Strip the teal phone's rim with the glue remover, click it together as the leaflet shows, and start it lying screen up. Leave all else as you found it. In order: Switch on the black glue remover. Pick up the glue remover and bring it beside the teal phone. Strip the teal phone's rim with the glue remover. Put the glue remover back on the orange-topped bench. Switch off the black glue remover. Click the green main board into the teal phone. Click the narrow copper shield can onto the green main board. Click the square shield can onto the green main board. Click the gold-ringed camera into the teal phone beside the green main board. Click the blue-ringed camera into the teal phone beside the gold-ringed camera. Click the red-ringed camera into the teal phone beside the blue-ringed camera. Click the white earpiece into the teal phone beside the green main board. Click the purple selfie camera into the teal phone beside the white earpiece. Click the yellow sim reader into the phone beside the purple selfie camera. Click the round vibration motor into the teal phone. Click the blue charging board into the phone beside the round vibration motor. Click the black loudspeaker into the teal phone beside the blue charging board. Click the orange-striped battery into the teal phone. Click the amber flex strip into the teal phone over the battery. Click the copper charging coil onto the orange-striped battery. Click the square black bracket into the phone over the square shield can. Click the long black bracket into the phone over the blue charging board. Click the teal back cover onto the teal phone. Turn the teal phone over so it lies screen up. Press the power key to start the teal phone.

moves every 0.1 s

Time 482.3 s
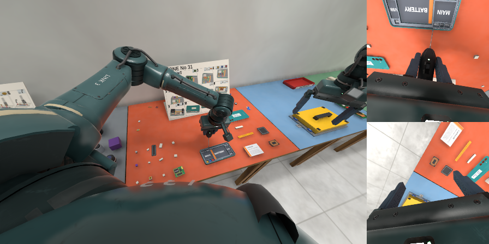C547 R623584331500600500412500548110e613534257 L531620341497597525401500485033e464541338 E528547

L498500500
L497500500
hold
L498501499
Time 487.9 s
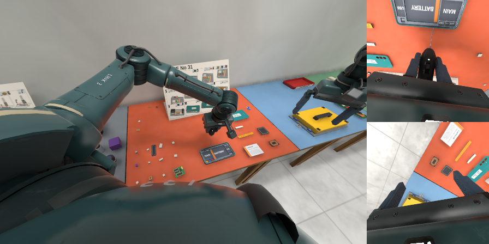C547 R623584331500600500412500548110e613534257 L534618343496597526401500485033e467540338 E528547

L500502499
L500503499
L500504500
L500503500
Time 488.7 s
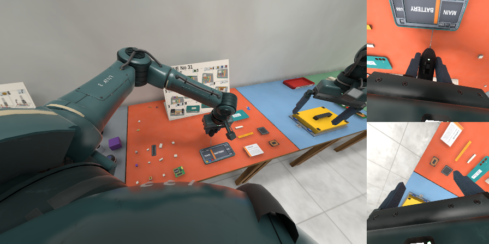C547 R623584331500600500412500548110e613534257 L534620343496597526401500485033e467542338 E528547

hold
hold
hold
hold
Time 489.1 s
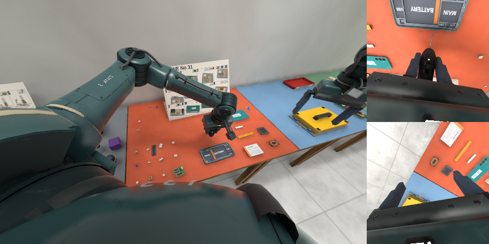C547 R623584331500600500412500548110e613535257 L534620343496597525401500485033e467542338 E528547

hold
L499500500
L498500500
L498500499
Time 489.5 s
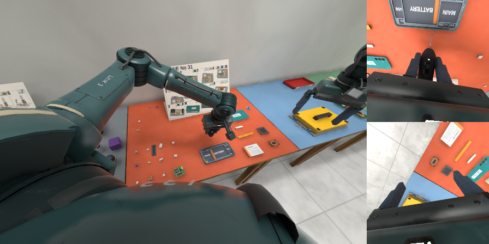C547 R623584331500600500412500548110e613535257 L534620343496597525401500485033e466542338 E528547

L498500499
L498500500
L498500500
L498500500
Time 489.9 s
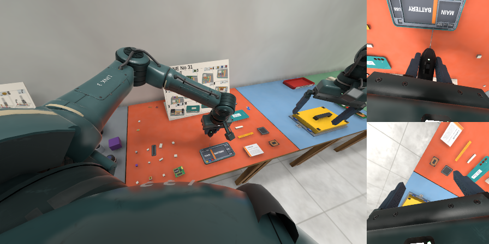C547 R623584331500600500412500548110e613535257 L533620343496597526401500485033e466542338 E528547

L498500500
L498500500
L498500499
L498500499
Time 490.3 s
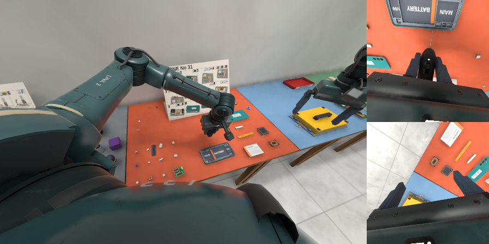C547 R623584331500600500412500548110e613534257 L532620342496597526401500485033e465541338 E528547

hold
L498500500
L498500499
L498500499
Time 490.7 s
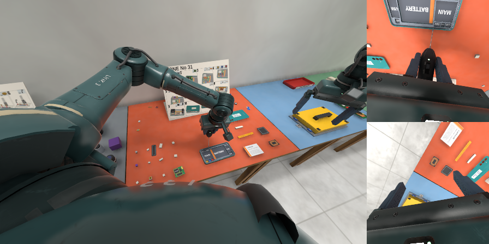C547 R623584331500600500412500548110e613534257 L531620342496597526401500485033e464541338 E528547

hold
L498500500
hold
L498500499
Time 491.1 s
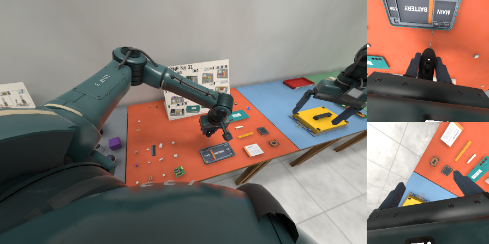C547 R623584331500600500412500548110e613534257 L531620342496597526401500485033e464541338 E528547

L498500499
L498500499
L498500500
L498501500
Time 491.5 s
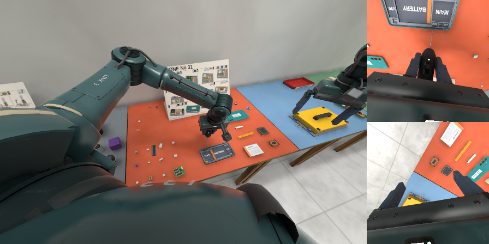C547 R623584331500600500412500548110e613534257 L530620342496597526401500485033e463541338 E528547

L498501500
L498500499
hold
hold
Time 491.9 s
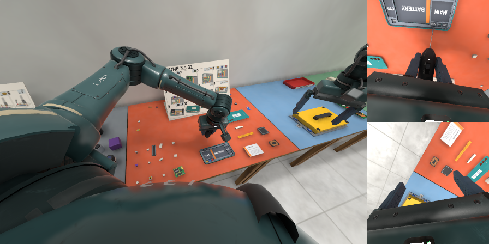C547 R623584331500600500412500548110e613535257 L529620341496597526401500485033e462541339 E528547

hold
hold
hold
hold
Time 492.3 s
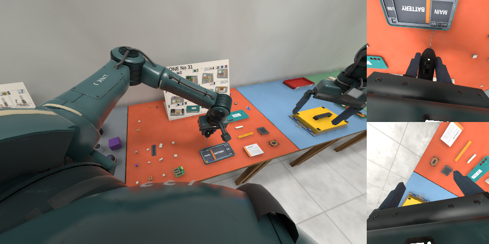C547 R623584331500600500412500548110e613535257 L530620342496597526401500485033e462541339 E528547

L499501500
L498501500
hold
L498500500
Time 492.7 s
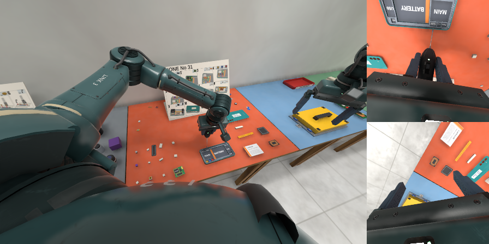C547 R623584331500600500412500548110e613534257 L529620342497597525401500485033e462541339 E528547

L497500500
hold
L498500500
L498500499
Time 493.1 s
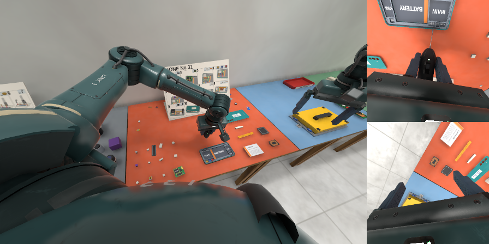C547 R623584331500600500412500548110e613535257 L528620341496597525401500485033e461541339 E528547

L498500499e499496500
L498501500
L498501500
hold
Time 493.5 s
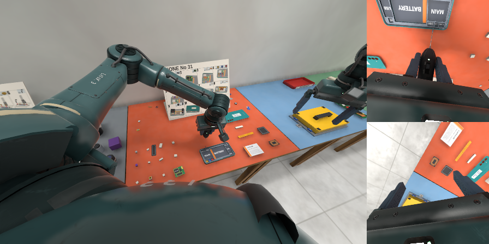C547 R623584331500600500412500548110e613534257 L527619341497597525401500485033e461540339 E528547

L498500499
L498500499
L498500500
L498500500
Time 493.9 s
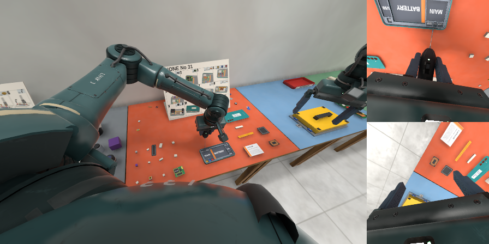C547 R623584331500600500412500548110e613534257 L527619341496597525401500485033e460540339 E528547

L498500499
L498500499
L498500500
L498500500
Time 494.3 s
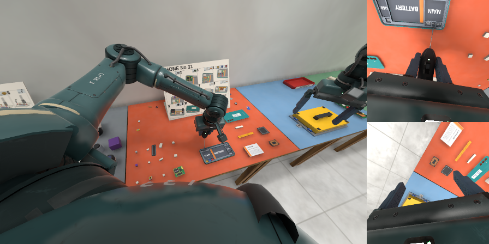C547 R623584331500600500412500548110e613534257 L526619341496597526401500485033e459540339 E528547

hold
L498500499
hold
L498501500
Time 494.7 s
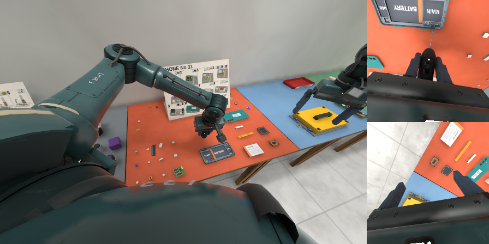C547 R623584331500600500412500548110e613534257 L525619340496597526401500485033e459540339 E528547

L498501500
hold
hold
L499500500
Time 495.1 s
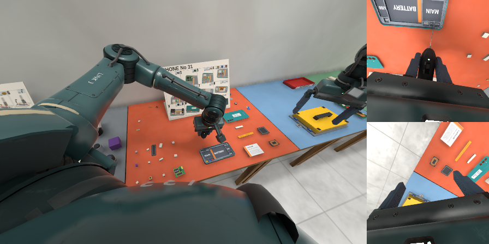C547 R623584331500600500412500548110e613534257 L525619340497597526401500485033e458540339 E528547

hold
hold
hold
hold
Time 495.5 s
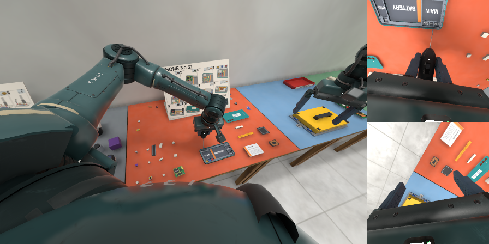C547 R623584331500600500412500548110e613534257 L525619340496597526401500485033e458540339 E528547

hold
hold
L499500500
hold
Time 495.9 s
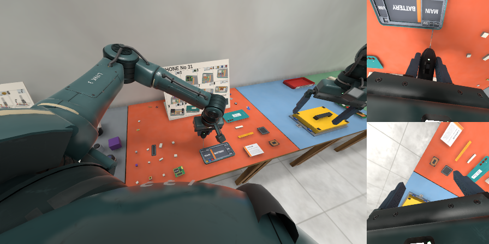C547 R623584331500600500412500548110e613534257 L524619340496597526401500485033e458540339 E528547

L498501500
L498501500
L497501499
hold
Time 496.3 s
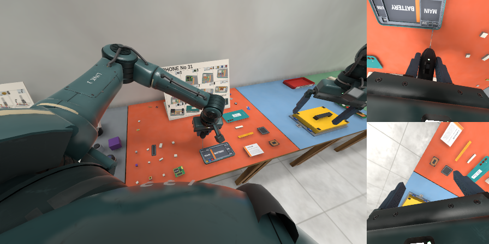C547 R623584331500600500412500548110e613534257 L524619340497597526401500485033e457540339 E528547

L498500500
L498500500
L498500499
L498500499
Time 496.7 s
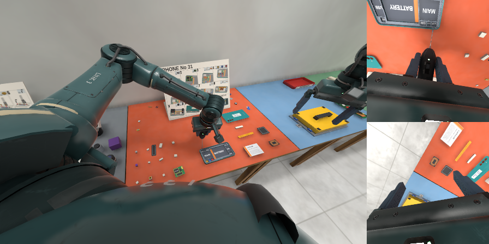C547 R623584331500600500412500548110e613534257 L523619340496597526401500485033e457540339 E528547

L498501500
L498501500
L498500499
L498500499
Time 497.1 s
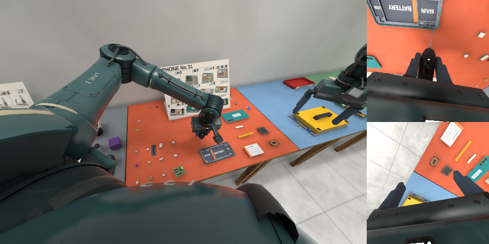C547 R623584331500600500412500548110e613534257 L522619339496597526401500485033e456540339 E528547

L498500500
L498501500
L498501500
L498500499
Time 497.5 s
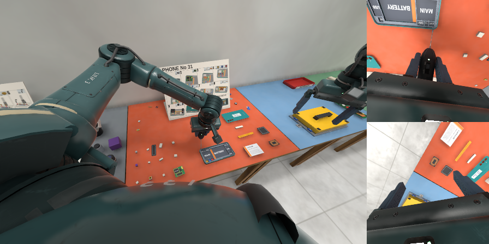C547 R623584331500600500412500548110e613534257 L521619339497597526401500485033e455540339 E528547

hold
L499501499
L499500499
L498500499
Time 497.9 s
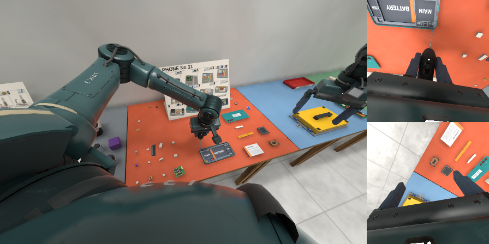C547 R623584331500600500412500548110e613534257 L521619339496597526401500485033e455540339 E528547

hold
L499501499
hold
L499500498
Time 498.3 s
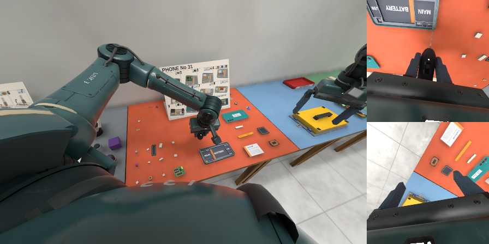C547 R623584331500600500412500548110e613534257 L521619338496597526401500485033e455540339 E528547

hold
L499501499
L500500499
L500500498
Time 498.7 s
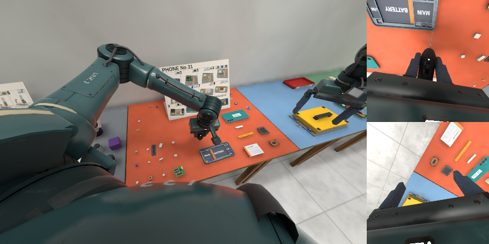C547 R623584331500600500412500548110e613534257 L520619338496597526401500485033e454540339 E528547

hold
L500500498
hold
L500500498
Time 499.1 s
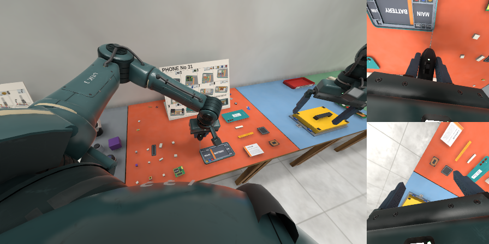C547 R623584331500600500412500548110e613534257 L520619337496597526401500485033e455540339 E528547

L501501499
L501501498
hold
L500500498
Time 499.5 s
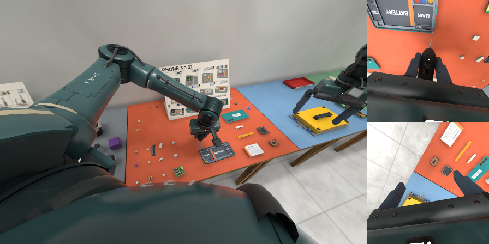C547 R623584331500600500412500548110e613534257 L521619336496597526401500485033e455540339 E528547

L500500498
L501500498
hold
L501500499
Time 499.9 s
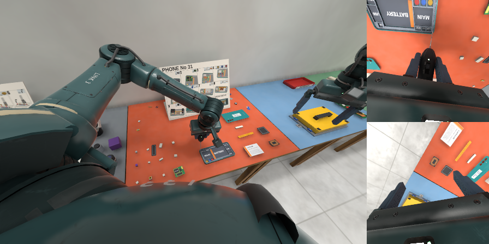C547 R623584331500600500412500548110e613534257 L521619336496597526401500485033e456540339 E528547

L500500498
L500500498
L500500498
hold
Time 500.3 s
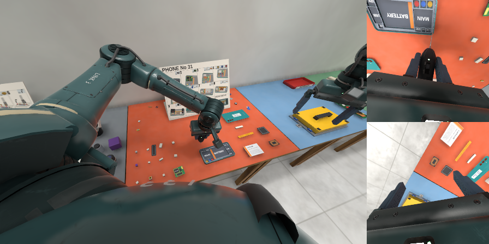C547 R623584331500600500412500548110e613534257 L521619335496597526401500485033e456540339 E528547

L501500499
L501500499
hold
L500500499
